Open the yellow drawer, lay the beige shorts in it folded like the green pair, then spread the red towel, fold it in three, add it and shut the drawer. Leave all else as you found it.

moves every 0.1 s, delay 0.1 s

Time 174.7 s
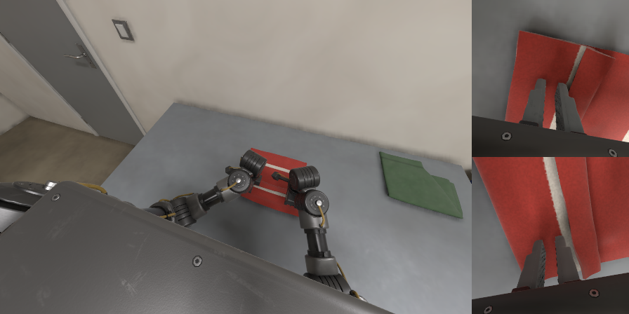C555 R558675317502600505535495594014e562642241 L515675333497600506534495594014e455640289 E520554

R501504499500500499500 L499504500
R503507499499500498500 L499508500
R504508499499500497500 L499509500
R503506499500500497500 L500506500501500500500
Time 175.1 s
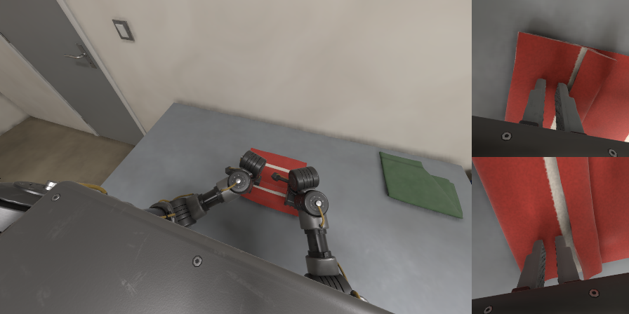C555 R559677317503600504535495594014e563642240 L515677333497600506534495594014e455640289 E520554

R502505499500500497500 L500504500
R502503500499500497513 L499503500500500500513
R503502503 L500503503
R504502506498500500526 L502502506499500501527
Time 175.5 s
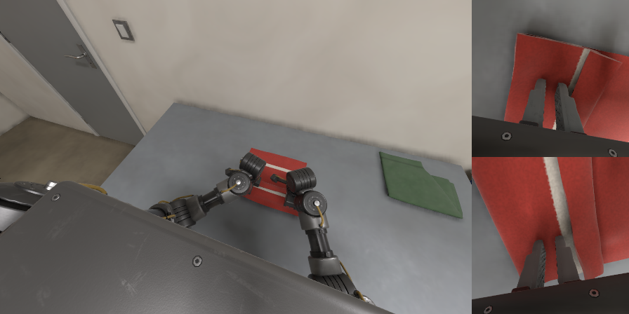C555 R559678317508600503534494594014e566642241 L515678333497600507534494594014e455640288 E520554

R503502507 L503502507498500501500
R503502507498500500514 L502502507498500501514
R503501507499500500500 L502502508
R503502507499500500514 L502502508500500500514
